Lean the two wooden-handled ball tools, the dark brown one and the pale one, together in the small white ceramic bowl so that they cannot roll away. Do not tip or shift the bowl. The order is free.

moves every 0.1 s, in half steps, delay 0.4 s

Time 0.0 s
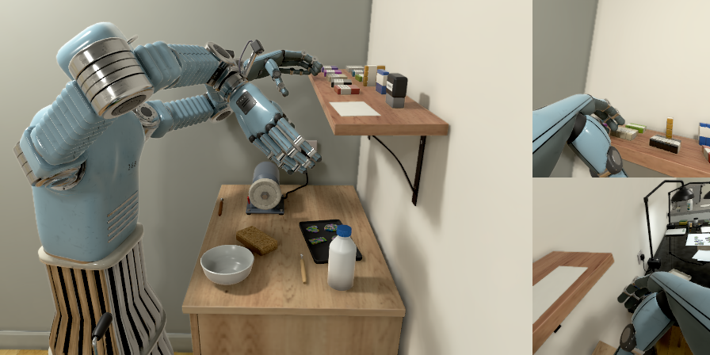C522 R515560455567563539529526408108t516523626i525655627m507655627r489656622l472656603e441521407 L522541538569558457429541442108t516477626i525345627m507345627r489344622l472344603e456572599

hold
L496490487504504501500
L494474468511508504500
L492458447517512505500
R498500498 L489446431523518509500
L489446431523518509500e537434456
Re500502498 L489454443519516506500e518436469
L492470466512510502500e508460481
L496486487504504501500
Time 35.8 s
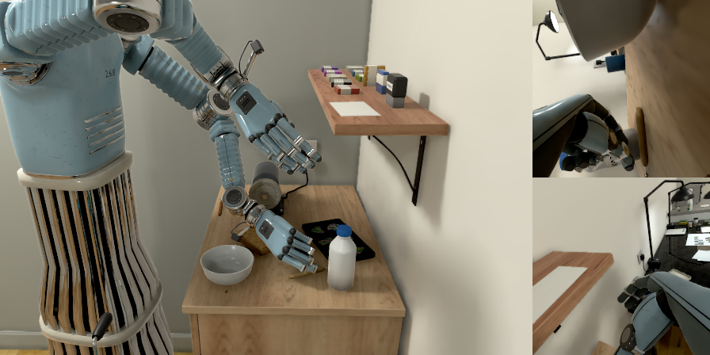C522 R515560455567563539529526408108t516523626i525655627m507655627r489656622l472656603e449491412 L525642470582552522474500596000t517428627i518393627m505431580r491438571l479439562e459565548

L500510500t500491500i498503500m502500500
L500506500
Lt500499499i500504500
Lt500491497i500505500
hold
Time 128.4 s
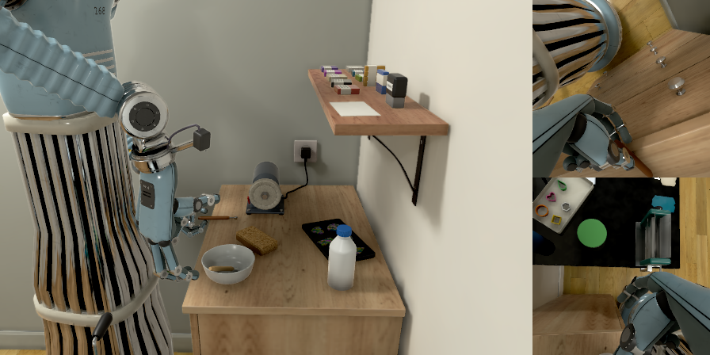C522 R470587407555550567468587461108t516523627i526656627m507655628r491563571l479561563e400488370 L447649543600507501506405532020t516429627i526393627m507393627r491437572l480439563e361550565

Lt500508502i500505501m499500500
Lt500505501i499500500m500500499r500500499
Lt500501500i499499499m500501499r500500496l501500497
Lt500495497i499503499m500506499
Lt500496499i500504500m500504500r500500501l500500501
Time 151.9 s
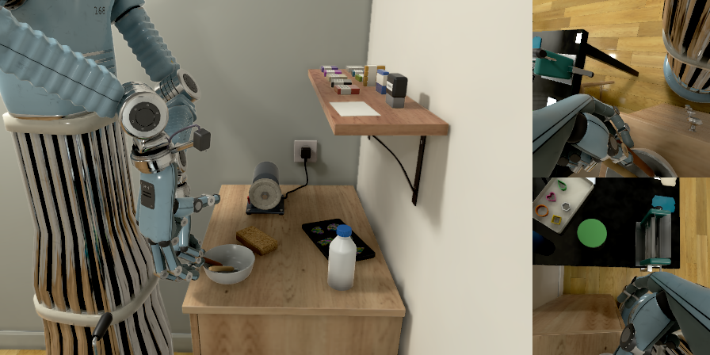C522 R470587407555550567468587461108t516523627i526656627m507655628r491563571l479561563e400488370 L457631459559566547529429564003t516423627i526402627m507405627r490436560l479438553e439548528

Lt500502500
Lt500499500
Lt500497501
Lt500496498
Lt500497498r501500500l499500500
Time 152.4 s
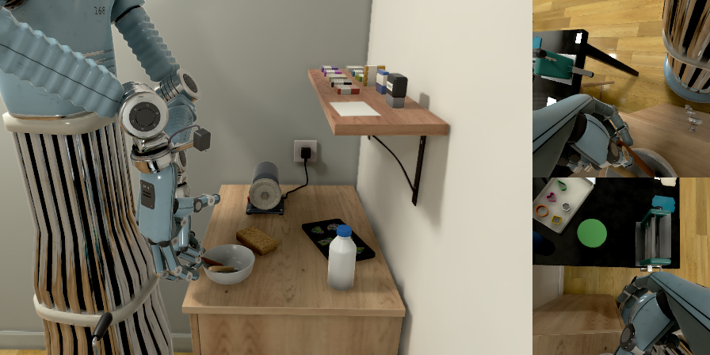C522 R470587407555550567468587461108t516523627i526656627m507655628r491563571l479561563e400488370 L457631459559566547529429564011t516426626i526398627m507401627r490436560l479438553e439548529

hold
hold
hold
Lr499500500l501500500
hold
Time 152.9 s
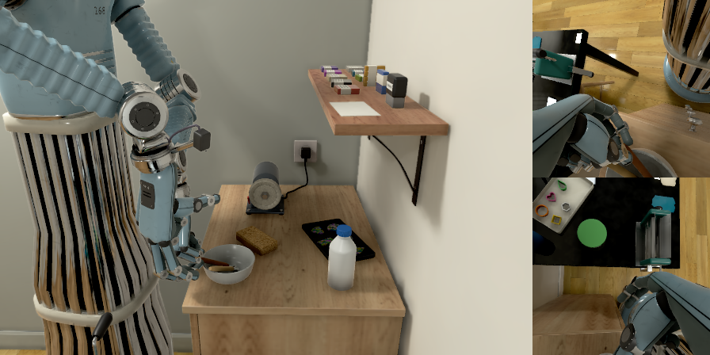C522 R470587407555550567468587461108t516523627i526656627m507655628r491563571l479561563e400488370 L457631459559566547529429564007t517422625i526397627m507400627r491436560l478438553e439548529

hold
hold
hold
hold
hold
hold
hold
hold
hold
Lr501500500
hold
hold
hold
hold
hold
Lr499500500
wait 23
Lr501500500
Ll499500500
hold
hold
Ll501500500
Lr499500500
hold
hold
Lr499500500
hold
hold
hold
hold
hold
hold
hold
hold
hold
hold
hold
Lr501500500
hold
hold
Lt500501502i500491500m500491500r500500502l501500502
Lt500507502m500489500r499501506l501499503
Lt500510502r499500505l501501506
Lt499510501r499500505l501500504
Lt500505501r499499504
Lr500500503l500500502
Lt500500499r500500503
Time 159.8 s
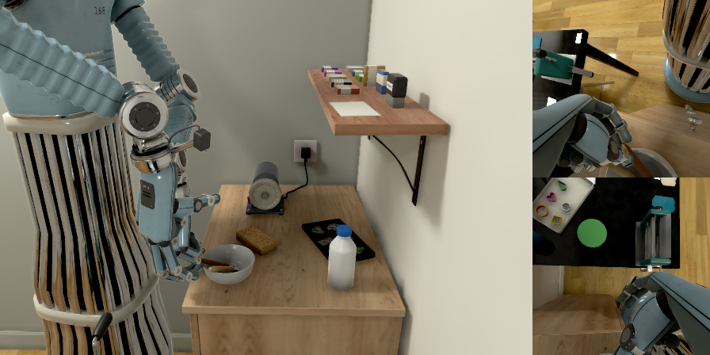C522 R470587407555550567468587461108t516523627i526656627m507655628r491563571l479561563e400488370 L457631459559566547529429564019t516426626i526390627m507391627r491437564l479437556e439548529

Lt501497498
Lt500499499r500500502l501500501
Ll501500501
hold
Lr500500501l501501501
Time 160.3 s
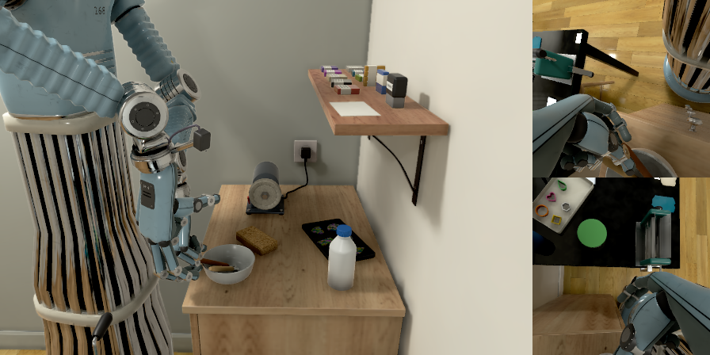C522 R470587407555550567468587461108t516523627i526656627m507655628r491563571l479561563e400488370 L457631459559566547529429564029t516434627i526389627m507389627r491437570l479438560e439548529

hold
Ll501501501
hold
L496496497
L486486489
L476476485
L475470491500502500500
L480464510500504498500t500509501i500492500m500491500
L493458547503510496500t500521501i500480500m500480500
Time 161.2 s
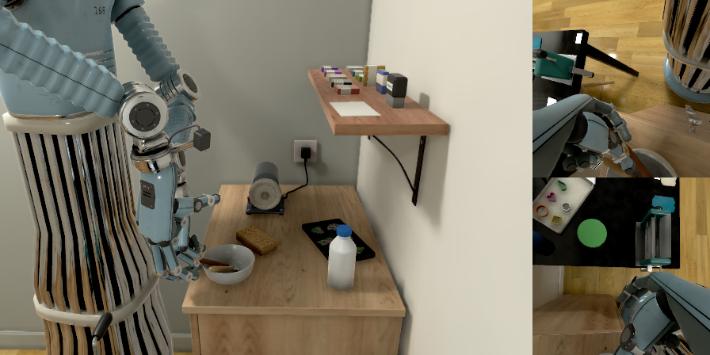C522 R470587407555550567468587461108t516523627i526656627m507655628r491563571l479561563e400488370 L457631458559566547529429564028t516433627i526389627m507389627r491437572l480439562e439548528

L505454578505514497500t500529500i500470500m500469500
L512454594507516497500t500530500i500465499m499470499
L513454600507516497500t500525499i500475499m499477499e533470590
L513454600507516495500t500513500m500486500
L513454598509516496500t500511498
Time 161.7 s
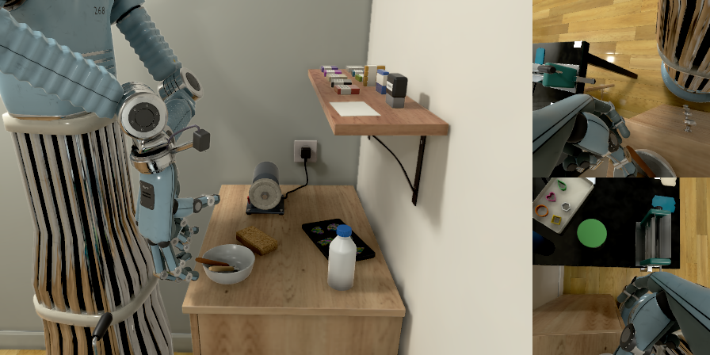C522 R470587406555550567468587461108t516523627i526656627m507655628r491563571l479561563e400488370 L452621463563564544531428562055t516446628i526375628m507375628r491437572l480439562e440548533

L513454598509516496500
L512456592507514497500e514450582
L509464579507512497500t500500499e511452569
L507474556505510497500t500499500
L505486527
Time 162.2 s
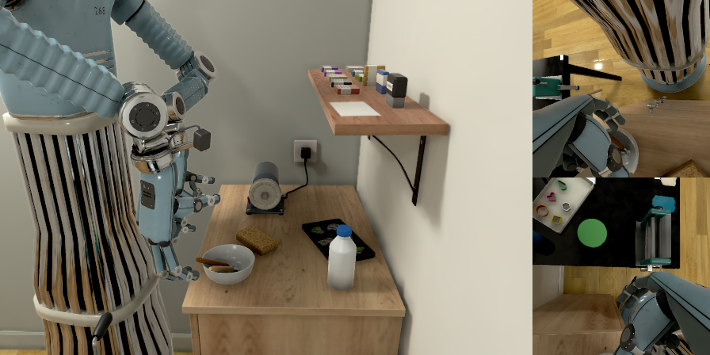C522 R470587407555550567468587461108t516523627i526656627m507655628r491563571l479561563e400488370 L456608489571560536538424552108t516476627i526345627m507345628r491437572l480439562e447540559

L502496509
hold
hold
L500500500
hold
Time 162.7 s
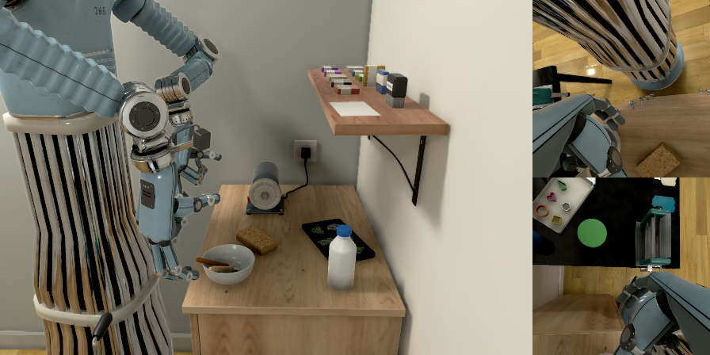C522 R470587407555550567468587461108t516523627i526656627m507655628r491563571l479561563e400488370 L458600503575558531540422547108t516477626i526345627m507345628r491437572l480439562e449529575

hold
hold
hold
hold
hold
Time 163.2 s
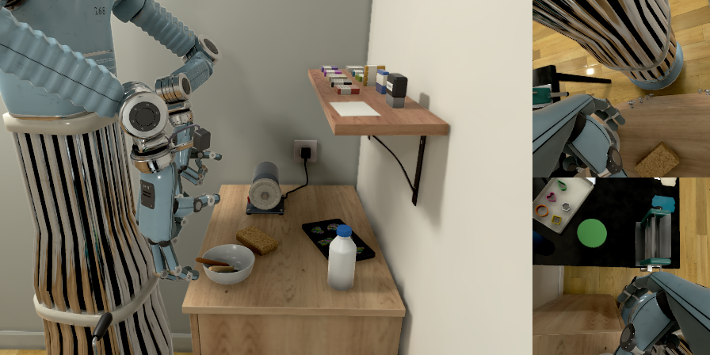C522 R470587407555550567468587461108t516523627i526656627m507655628r491563571l479561563e400488370 L458600504575557532540421547108t516477626i526345627m507345628r491437572l480439562e449529575

hold
hold
hold
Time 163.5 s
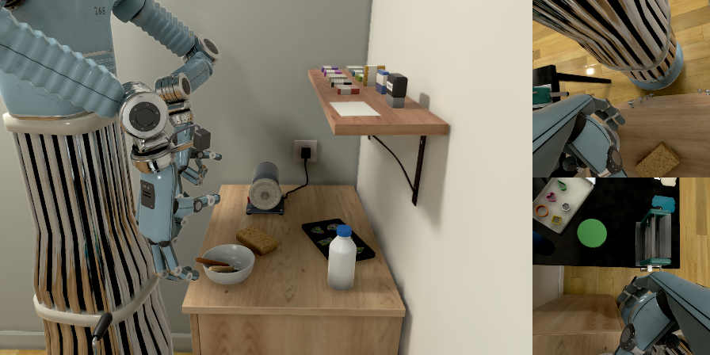C522 R470587407555550567468587461108t516523627i526656627m507655628r491563571l479561563e400488370 L458600503575557532540421547108t516477626i526345627m507345628r491437572l480439562e449529575

hold
hold
hold
hold
hold
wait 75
done
